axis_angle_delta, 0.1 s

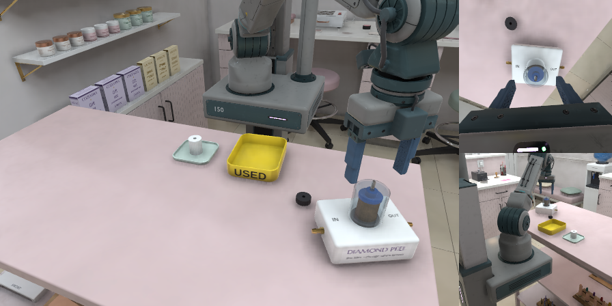R 581 402 153, 0 0 -100, -60 80 0, 74. Base. Camera 1031 366 445, -76 -36 -54, -40 92 -4

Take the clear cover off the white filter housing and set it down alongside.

position: 0.0 0.0 -0.7; rotation: 0.60 -0.69 0.40 0.1
base: 0.0 0.0 0.0
